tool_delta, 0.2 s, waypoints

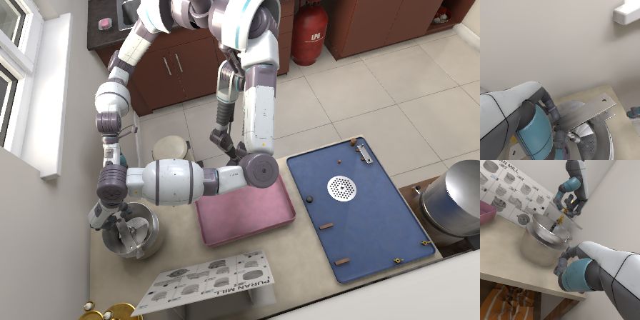R -605 1011 523, -1 97 -26, -5 -26 -97, 0, tips 45 96 117, 40 136 150, 8 50 80. L -516 896 299, 7 99 7, 82 -10 57, 14, tips 24 -34 134, 26 -80 136, 9 -56 78. Base. Camera 1113, -8 86 50, 100 9 0

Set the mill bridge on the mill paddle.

R501500499500500500500t500500500i500499500m500500500 L500497516501500500486t501485493i503514493m500500500 B500500500
